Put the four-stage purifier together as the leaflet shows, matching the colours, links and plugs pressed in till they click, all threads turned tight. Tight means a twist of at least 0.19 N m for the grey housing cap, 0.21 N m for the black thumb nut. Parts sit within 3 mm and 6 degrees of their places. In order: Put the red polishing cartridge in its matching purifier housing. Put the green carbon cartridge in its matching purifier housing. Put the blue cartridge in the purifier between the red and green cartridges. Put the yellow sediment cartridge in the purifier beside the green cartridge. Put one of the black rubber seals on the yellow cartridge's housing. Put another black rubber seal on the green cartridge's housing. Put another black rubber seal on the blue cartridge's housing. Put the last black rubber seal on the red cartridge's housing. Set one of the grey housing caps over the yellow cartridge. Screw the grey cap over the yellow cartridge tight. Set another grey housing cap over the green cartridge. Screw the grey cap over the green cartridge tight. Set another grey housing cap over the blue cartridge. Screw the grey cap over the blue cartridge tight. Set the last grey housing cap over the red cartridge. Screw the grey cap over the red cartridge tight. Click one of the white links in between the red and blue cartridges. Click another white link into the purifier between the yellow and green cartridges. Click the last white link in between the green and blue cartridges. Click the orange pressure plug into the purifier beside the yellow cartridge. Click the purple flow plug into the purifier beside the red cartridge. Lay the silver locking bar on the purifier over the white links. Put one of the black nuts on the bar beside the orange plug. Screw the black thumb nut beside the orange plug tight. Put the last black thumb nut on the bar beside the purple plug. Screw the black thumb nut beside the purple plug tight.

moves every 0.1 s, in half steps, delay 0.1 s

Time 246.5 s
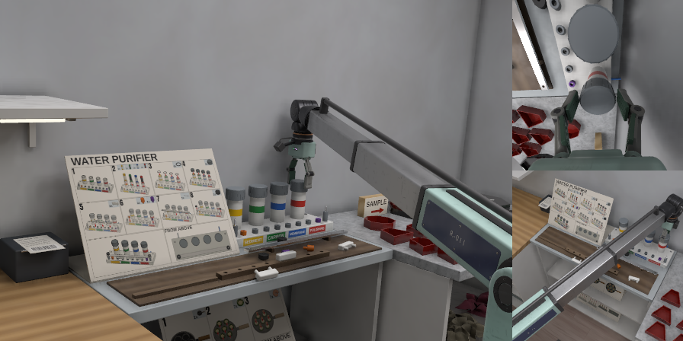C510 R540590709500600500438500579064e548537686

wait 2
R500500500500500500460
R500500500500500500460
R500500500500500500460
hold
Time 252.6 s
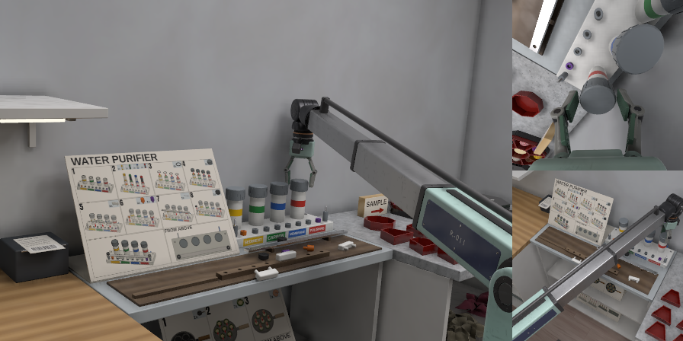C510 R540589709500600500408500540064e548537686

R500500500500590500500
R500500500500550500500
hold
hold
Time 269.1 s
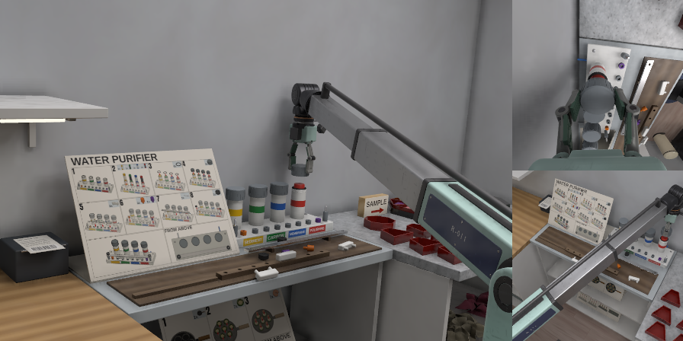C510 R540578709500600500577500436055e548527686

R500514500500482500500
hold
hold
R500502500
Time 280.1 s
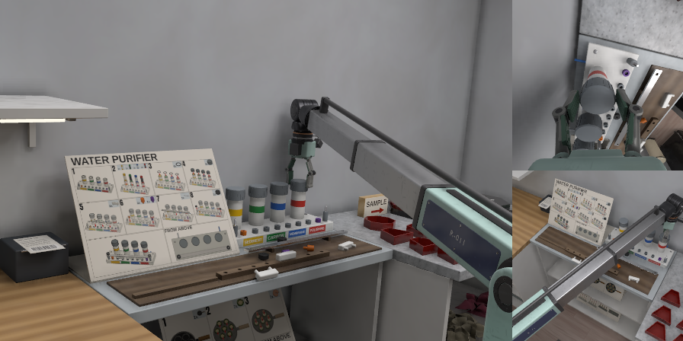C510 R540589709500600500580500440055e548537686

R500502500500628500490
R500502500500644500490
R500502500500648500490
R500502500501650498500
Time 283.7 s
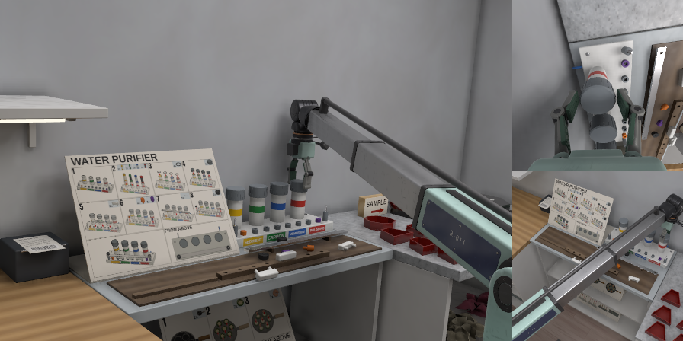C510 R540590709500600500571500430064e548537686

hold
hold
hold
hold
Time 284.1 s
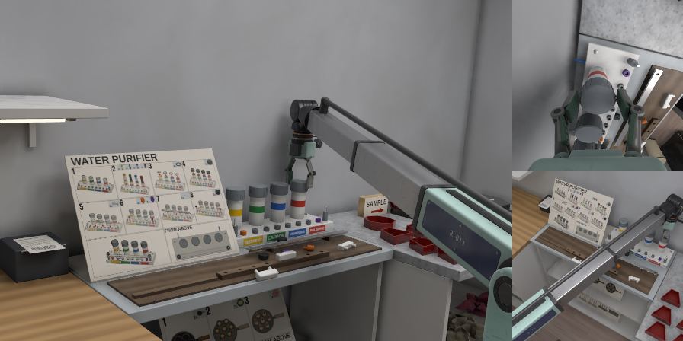C510 R540590709500600500581500442064e548537686

R500500500500500500460
R500500500500506500460
R500500500500542500460
R500500500500586500500
R500502500500620500460
R500502500500636500490
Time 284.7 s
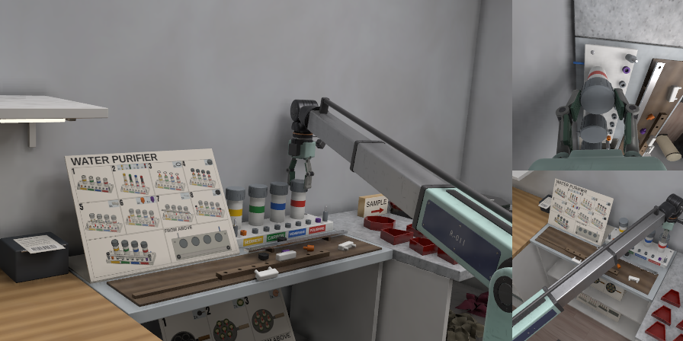C510 R540590709500600500562500421054e548537686

R500502500500640500490
R500502500500640500490
R500502500500640500500
R500502500500640500500
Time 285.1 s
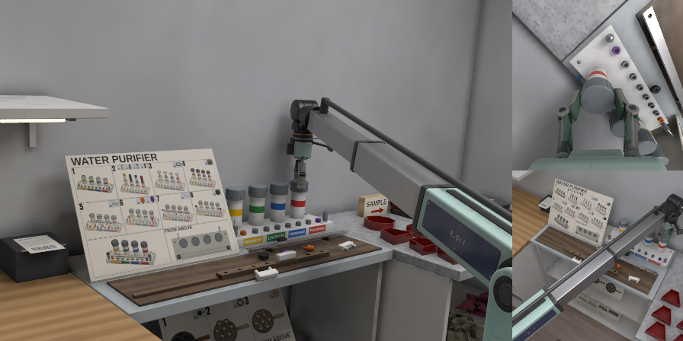C510 R540590709500600500487500401054e548538686

R500502500500642500500
R500502500500642500500
R500502500501642498500
R500502500500640500500
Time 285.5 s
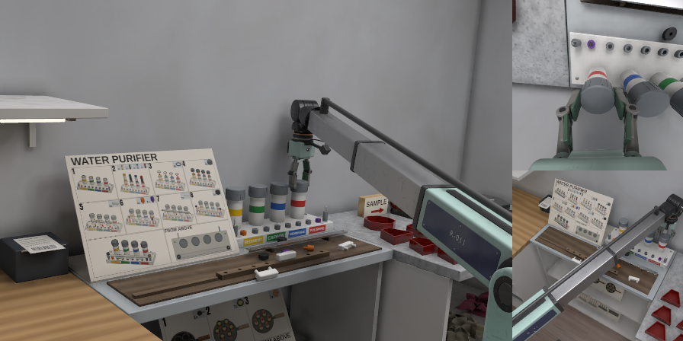C510 R540590709500600500419500441054e548538686

R500502500500640500500
R500502500500640500500
R500502500500642500500
R500502500500634500500
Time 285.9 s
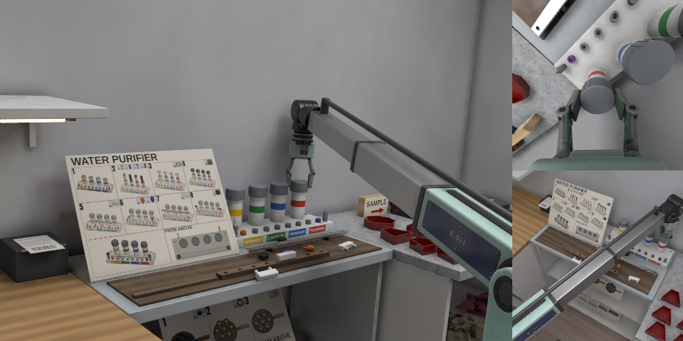C510 R540590709500600500401500517054e548538686

R500500500500600500490
R500500500500560500490
R498500499498526499490
hold
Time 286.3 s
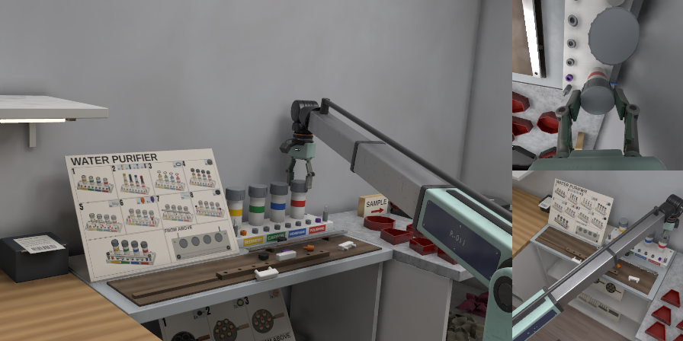C510 R540590709500600500421500562055e548538686

R500500500500506500500
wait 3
R500500500500504500512
hold
hold
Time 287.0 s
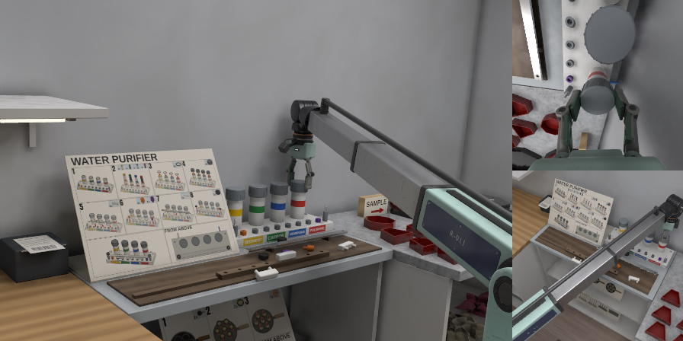C510 R540590709500600500422500563054e548538686

hold
hold
hold
hold
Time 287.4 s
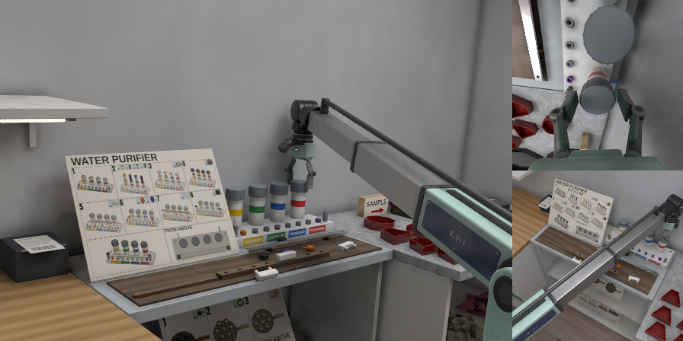C510 R540590709500600500423500564066e548538686

hold
R500476500500502500500
R502454495501504498500
R512440477498518495500
R525442452495536491500
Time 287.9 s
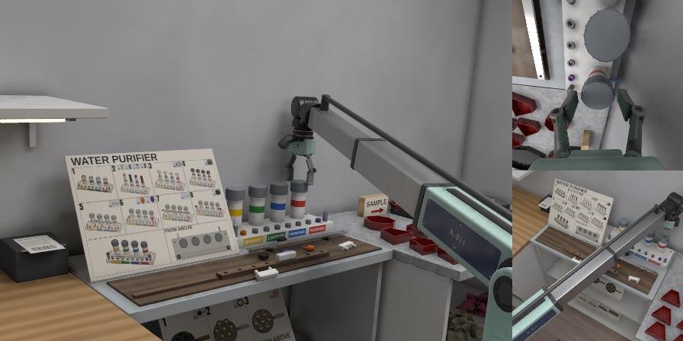C510 R541584708501600500425501566066e548533685

R545458417493564486500
R562478387493586482503
R569518373494598478500
R569556373495598476500
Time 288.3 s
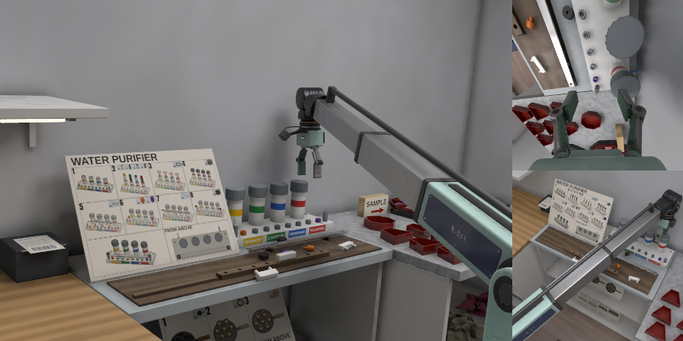C510 R549580692508599494460509591069e553529673

R566588378498596475500
R565600380499592473500
R565602380501592472500
R564600384504588471500
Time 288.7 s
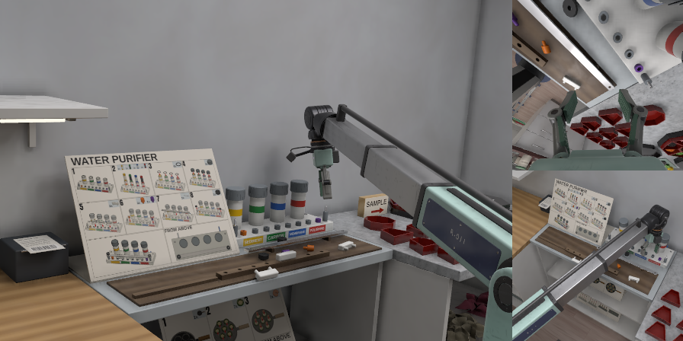C510 R560595672518597486514511598069e558544657

R560594393506582472500
R552582405506572472500
R540562428505554478500
R526542450505538485500
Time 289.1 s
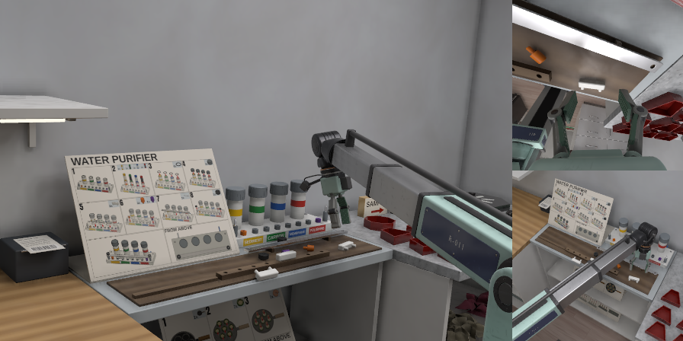C510 R569609656525595480555503583069e563559643

R515524471501520492500
hold
hold
hold
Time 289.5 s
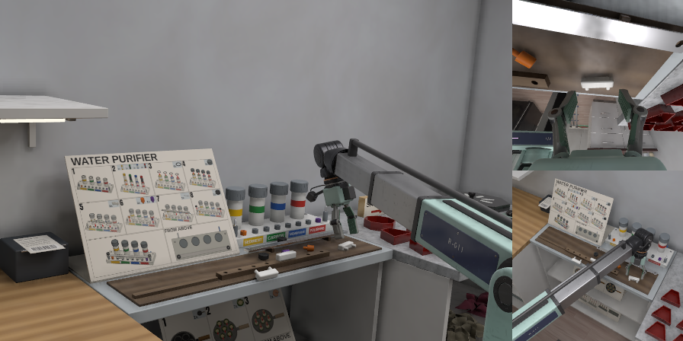C510 R571612652527594478562500578069e564562641

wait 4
R500516500
R500532500
R500542500
R500540500
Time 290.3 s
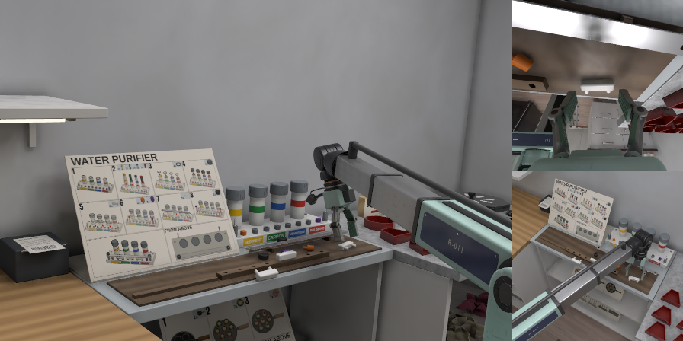C510 R571615652527594478562500578069e564563641

R500528500
hold
hold
hold
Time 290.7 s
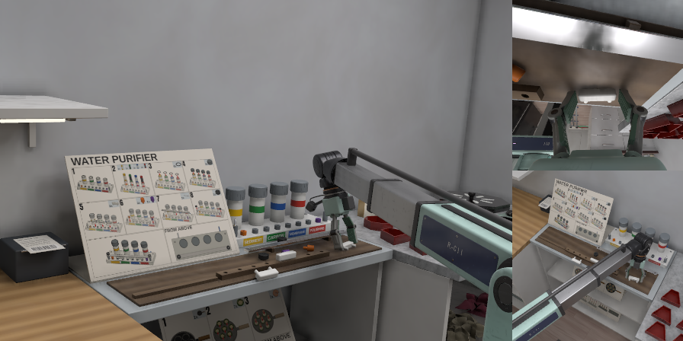C510 R571620652527594478562500578069e564568641

R500500500500502500460
R500500500500502500460
R500500500500500500460
R500500500500500500460
R500500500500500500490
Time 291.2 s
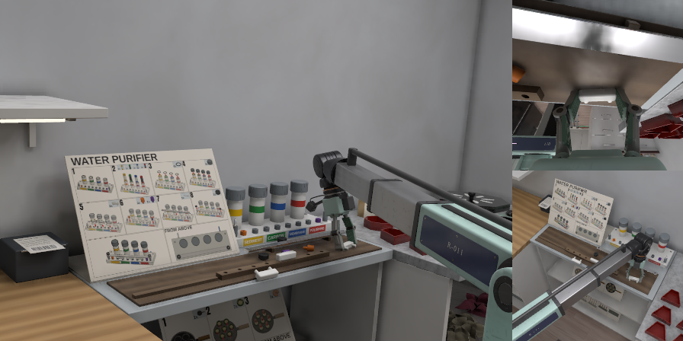C510 R571620652527594478563500578059e564568641

R500500500500500500490
R500500500500500500490
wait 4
R499484502
R497468503504500502500
R489454515515502511500
R476450529528504525500
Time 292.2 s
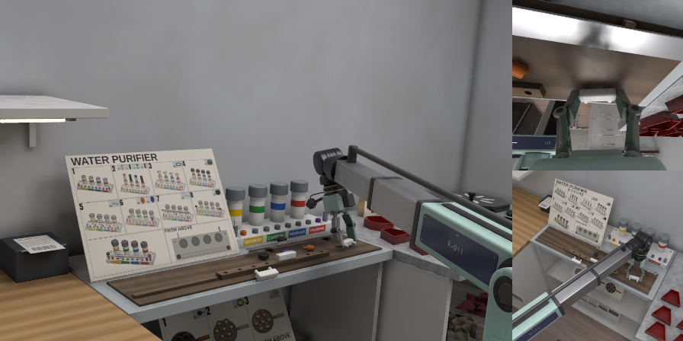C510 R571616653525595481563499578059e565564640

R460450552550506546500
R446452574570508564500
R434464587584510578500
R428476595589512587500
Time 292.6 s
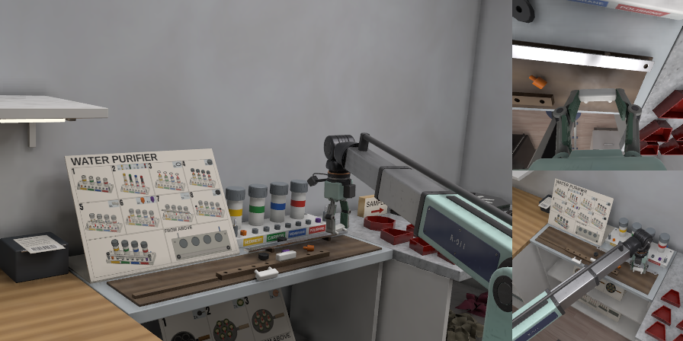C510 R563609663495599513567494574059e573556632

R425486596589512591500
R428490595588510593500
R436494586582508586500
R447498575571508577500
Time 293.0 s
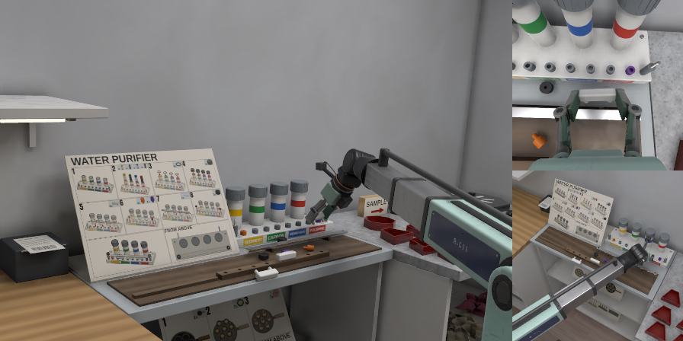C510 R550607679452568556573496568059e583570623

R466500557553508558500
R481502540537506540500
R490502522521504522500
hold
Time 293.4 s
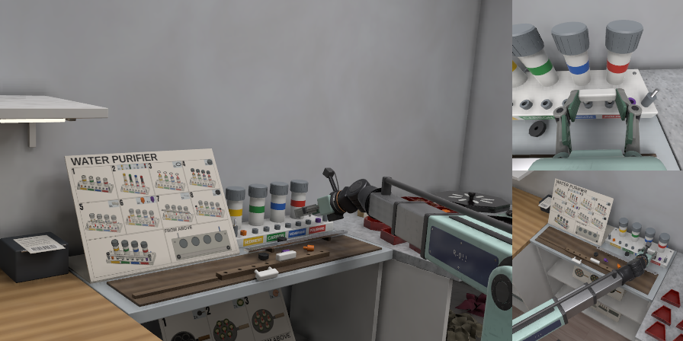C510 R545607686440536571576500565059e586585622

hold
hold
hold
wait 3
R501508498
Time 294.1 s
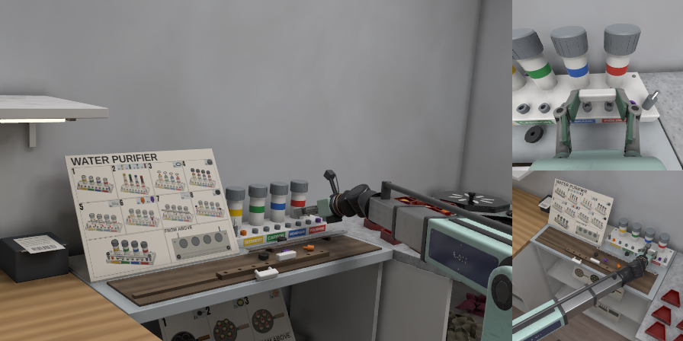C510 R545607687440535572577500564059e585586622

R501516498
R501518498
R500516500
R500514500
